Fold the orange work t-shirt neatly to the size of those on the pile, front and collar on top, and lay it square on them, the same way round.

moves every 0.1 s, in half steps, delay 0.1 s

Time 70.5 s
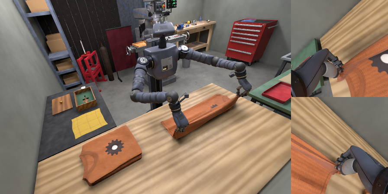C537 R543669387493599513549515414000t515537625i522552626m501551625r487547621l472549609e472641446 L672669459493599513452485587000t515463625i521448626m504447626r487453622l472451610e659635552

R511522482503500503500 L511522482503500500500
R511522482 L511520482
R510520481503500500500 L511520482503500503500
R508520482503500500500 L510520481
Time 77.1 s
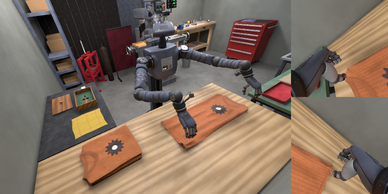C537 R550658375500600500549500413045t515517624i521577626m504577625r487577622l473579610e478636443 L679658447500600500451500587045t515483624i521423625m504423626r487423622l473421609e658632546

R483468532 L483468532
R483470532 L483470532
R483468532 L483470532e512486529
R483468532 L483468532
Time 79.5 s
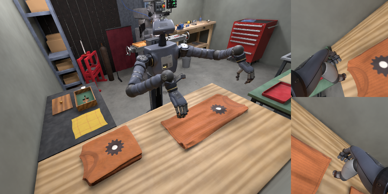C537 R540634391500600500549500413045t515517624i521577626m504577625r487577622l473579610e466626444 L670634463500600500451500587045t515483624i521423625m504423626r487423622l473421609e663619558

R500458500e501458499 L499456499e500458500
R500464500e500460500 L500462500e500462500
R500462500e500462500 L500462500e500462503
R500460500e500460500 L500462500e500462500
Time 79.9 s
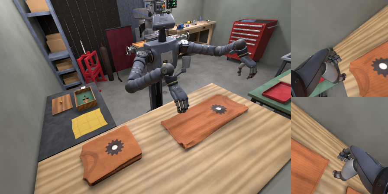C537 R540625391500600500549500413045t515517624i521577626m504577625r487577622l473579610e466617444 L670625463500600500451500587045t515483624i521423625m504423626r487423622l473421609e663610558

R500458500e500460500 L500460500e500460500
R499462501e500462500 L500462500e500462503
R500462500e500462500 L500462500e500462503
R500462500e500460500 L499462501e500462503
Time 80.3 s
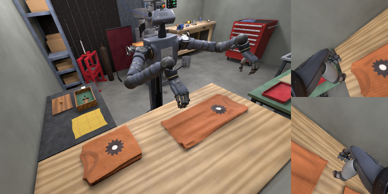C537 R540617391500600500549500413045t515517624i521577626m504577625r487577622l473579610e466610444 L670618463500600500451500587045t515483624i521423625m504423626r487423622l473421609e663604558

R500460500e500458500 L499458501e501460501
R499460501e500460500 L500458500e500460500
R499460501e500460500 L500460500e500460500
R500460500e500460500 L500462500e501462501
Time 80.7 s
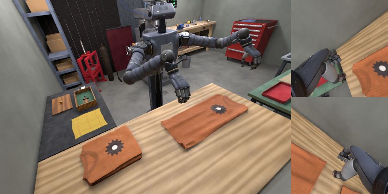C537 R540608391500600500549500413045t515517624i521577626m504577625r487577622l473579610e466601444 L670608463500600500451500587045t515483624i521423625m504423626r487423622l473421609e663595558

R500466500e500464500 L500466500e500466503
R500476500e497470503 L500476500e500468506
R500488500e497482503 L500488500
R500498500
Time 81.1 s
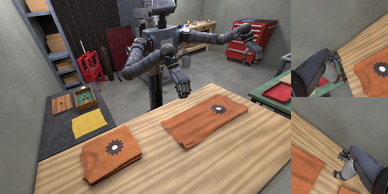C537 R540602391500600500549500413045t515517624i521577626m504577625r487577622l473579610e466594444 L670602463500600500451500587045t515483624i521423625m504423626r487423622l473421609e663587558

hold
hold
hold
hold
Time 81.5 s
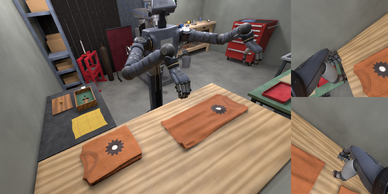C537 R541602391500600500549500413045t515517624i521577626m504577625r487577622l473579610e466593444 L670602463500600500451500587045t515483624i521423625m504423626r487423622l473421609e663586558

B500500497
B500500490
B500500480
R496500498 B500500470
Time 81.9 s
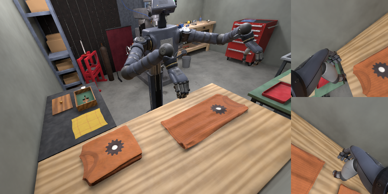C537 R536602391500600500546500411045t515517624i521577626m504577625r487577622l473579610e462593446 L667602459500600500454500589045t515483624i521423625m504423626r487423622l473421609e663586554

L495500497 B500500462
B500500454
B500500447
R499498501 B500500441
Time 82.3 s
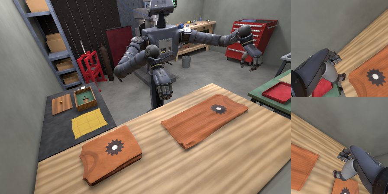C537 R512602391500600500534500406045t515517624i521577626m504577625r487577622l473579610e447593456 L651602441500600500466500594045t515483624i521423625m504423626r487423622l473421609e660586536

L499498499 B500500436
R496500501 B500500430
R496500501500502500500 L497498500 B500500426
B500500423
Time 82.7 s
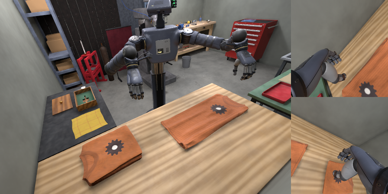C537 R480602397500600500516500401045t515517624i521577626m504577625r487577622l473579610e431593469 L626602420500600500484500599045t515483624i521423625m504423626r487423622l473421609e654586515

B500500421
B500500419
B500500419
B500500419
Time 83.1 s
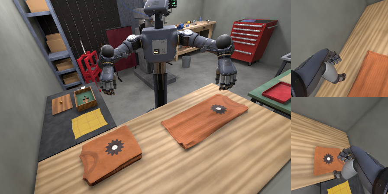C537 R436602415500600500488500401045t515517624i521577626m504577625r487577622l473579610e407593502 L583602398500600500511500599045t515483624i521423625m504423626r487423622l473421609e634586479

B500500421
B500500424
B500500429
B500500433
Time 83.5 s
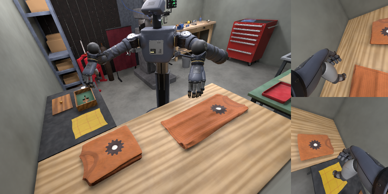C537 R407602437500600500468500405045t515517624i521577626m504577625r487577622l473579610e398593525 L547602390500600500532500595045t515483624i521423625m504423626r487423622l473421609e617586461

B500500439
B500500445
R501500499 B500500453
L503500500 B500500460
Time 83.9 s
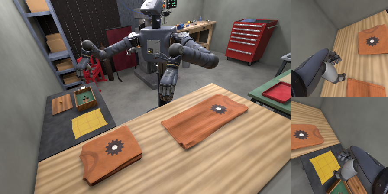C537 R386602461500600500451500413045t515517624i521577626m504577625r487577622l473579610e393593550 L516602389500600500548500588045t515483624i521423625m504423626r487423622l473421609e595586446

R504498499 B500500468
R504498499 L504500499 B500500477
B500500486
R503500497500498500500 L504500499
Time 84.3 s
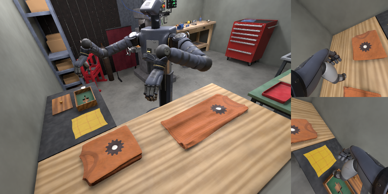C537 R378602473500600500443500418045t515517624i521577626m504577625r487577622l473579610e392593563 L500602390500600500556500583045t515483624i521423625m504423626r487423622l473421609e583586439

hold
L503500500
hold
hold
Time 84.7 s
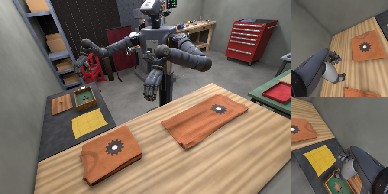C537 R378602474500600500444500417045t515517624i521577626m504577625r487577622l473579610e392593564 L500602390500600500556500583045t515483624i521423625m504423626r487423622l473421609e582586439

hold
B502500500
B509500500
B520500500
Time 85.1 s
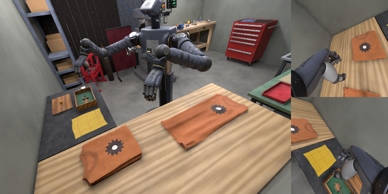C537 R378602473500600500444500417045t515517624i521577626m504577625r487577622l473579610e392593564 L500602390500600500556500583045t515483624i521423625m504423626r487423622l473421609e582586439

B530500500
B539500500
B547500500
B554500501
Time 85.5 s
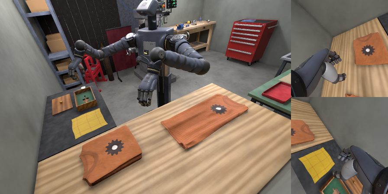C537 R369602461500600500444500417045t515517624i521577626m504577625r487577622l473579610e385593554 L492602378500600500556500583045t515483624i521423625m504423626r487423622l473421609e575586429

B559500501
B562500501
B564500501
B564500501
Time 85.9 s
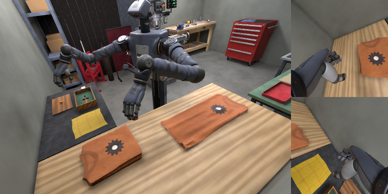C537 R355602439500600500444500417045t515517624i521577626m504577625r487577622l473579610e370593533 L477602356500600500556500583045t515483624i521423625m504423626r487423622l473421609e561586408

B562500500
B558500500
B553500500
B546500501
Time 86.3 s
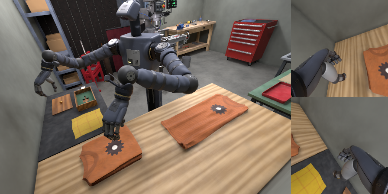C537 R339602417500600500444500417045t515517624i521577626m504577625r487577622l473579610e355593510 L462602334500600500556500583045t515483624i521423625m504423626r487423622l473421609e546586385

B539500501
B530500500
B520500500
B509500500
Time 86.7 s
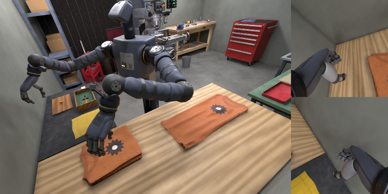C537 R330602403500600500444500417045t515517624i521577626m504577625r487577622l473579610e345593495 L453603321500600500556500583045t515483624i521423625m504423626r487423622l473421609e536586371

hold
hold
hold
hold
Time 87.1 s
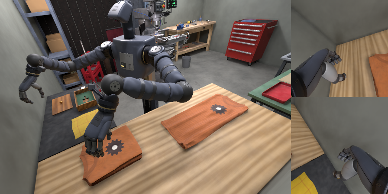C537 R330602403500600500444500417045t515517624i521577626m504577625r487577622l473579610e344593493 L453602321500600500556500583045t515483624i521423625m504423626r487423622l473421609e535586369

hold
hold
hold
hold
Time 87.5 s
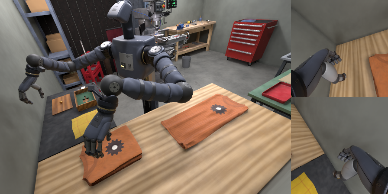C537 R330602403500600500444500417045t515517624i521577626m504577625r487577622l473579610e344593494 L453602320500600500556500583045t515483624i521423625m504423626r487423622l473421609e535586369

hold
hold
B500500502
B500500506
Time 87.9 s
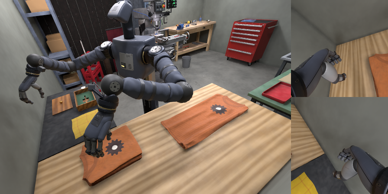C537 R330602403500600500444500417045t515517624i521577626m504577625r487577622l473579610e344593493 L453602320500600500556500583045t515483624i521423625m504423626r487423622l473421609e535586369

B500500512
B500500518
B500500524
R503500497 L504500499 B500500530
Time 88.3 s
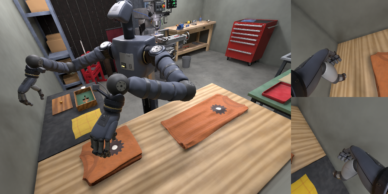C537 R334602397500600500448500415045t515517624i521577626m504577625r487577622l473579610e344593489 L460602320500600500552500585045t515483624i521423625m504423626r487423622l473421609e539586371

B500500535
B500500539
B500500544
B500500549
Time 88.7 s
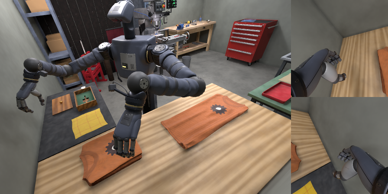C537 R346602381500600500457500410045t515517624i521577626m504577625r487577622l473579610e345593475 L480602319500600500542500591045t515483624i521423625m504423626r487423622l473421609e551586378

B500500554
R501498499 L503500500 B500500558
B500500562
R503500500 B500500565
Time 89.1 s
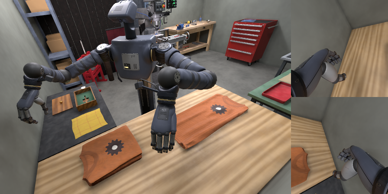C537 R370602358500600500476500403045t515517624i521577626m504577625r487577622l473579610e352593448 L514602322500600500524500597045t515483624i521423625m504423626r487423622l473421609e574586396

L501500501 B500500569
B500500572
B500500575
B500500578
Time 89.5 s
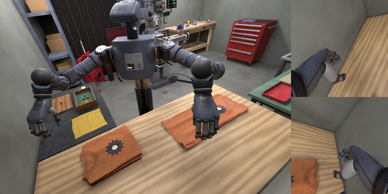C537 R398602340500600500495500400045t515517624i521577626m504577625r487577622l473579610e361593428 L546602332500600500505500600045t515483624i521423625m504423626r487423622l473421609e589586413

B500500580
R501498501 B500500581
B500500583
B500500584
